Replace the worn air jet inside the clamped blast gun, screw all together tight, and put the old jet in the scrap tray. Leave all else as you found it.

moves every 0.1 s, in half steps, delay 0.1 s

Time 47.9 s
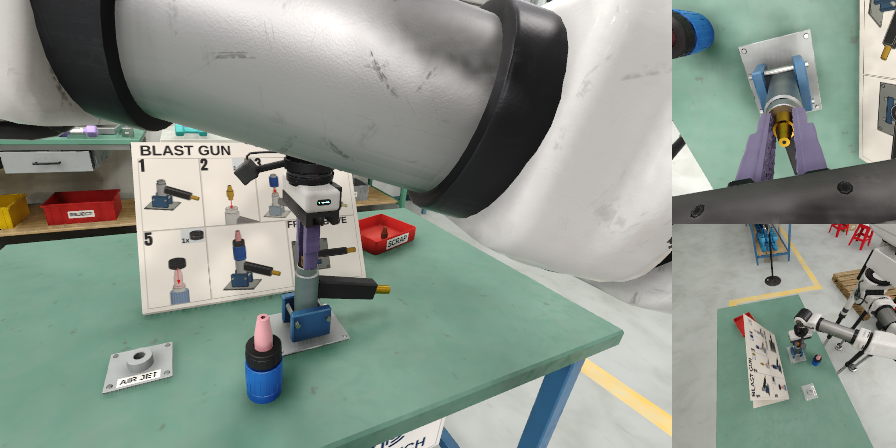C522 R494563363500600500459500591016e462491280

R498502499500500500500
hold
hold
hold
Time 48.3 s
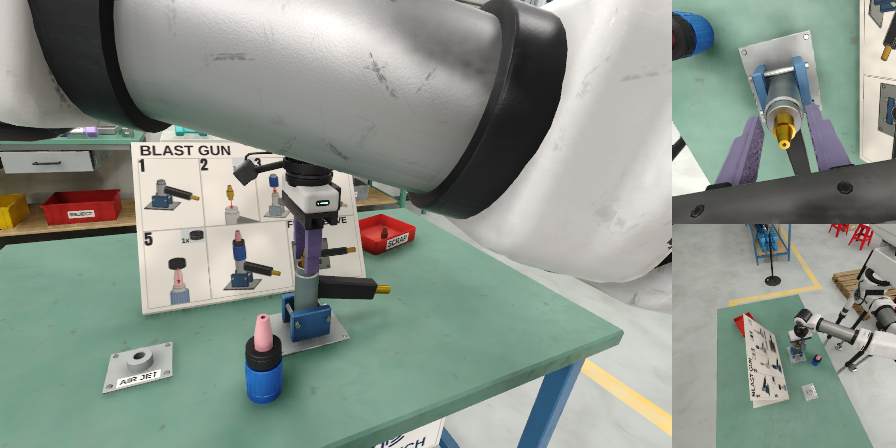C522 R493564363500600500460500592039e462492280

R502486501500498500528
R502462501500494500500e503488495
R498438495500490500500
R493422481500488500500
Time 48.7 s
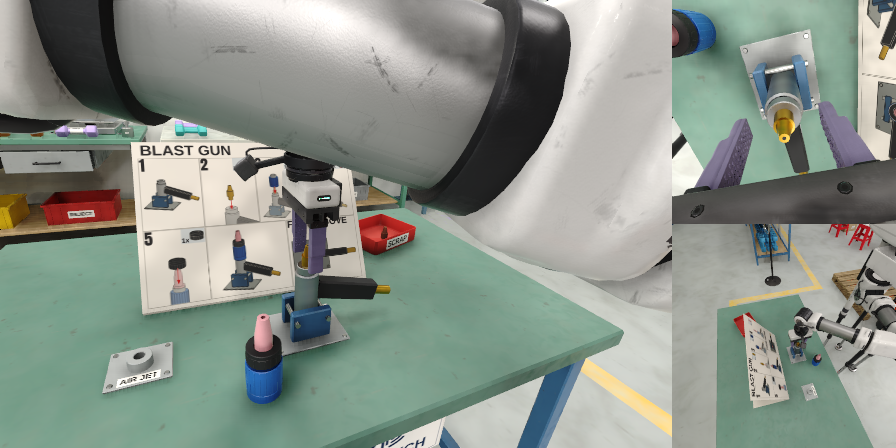C522 R494561363500600500458500591067e463490279

R489432468500488500500
R484460455500488500500
R478492443500490500500
R474512428500488500500
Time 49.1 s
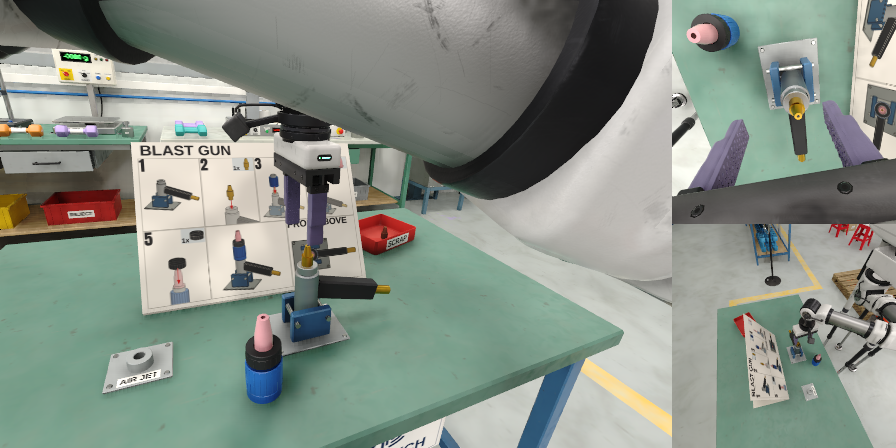C522 R492548357500600500451500587067e465484271

R471528417500486500500
R469544408500484500500
R471550417500486500500e527530411
R478542434498488499500e522528431
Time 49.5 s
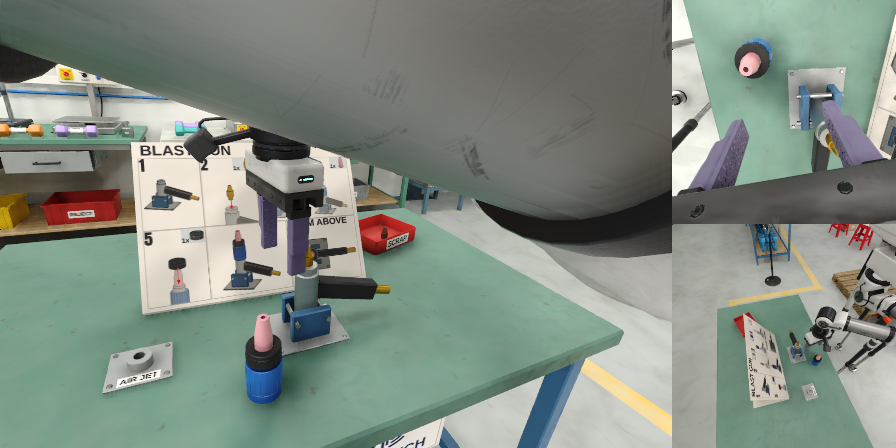C522 R486553342500600501443499582067e469487253

R486526460498492499500
R493512481
hold
hold
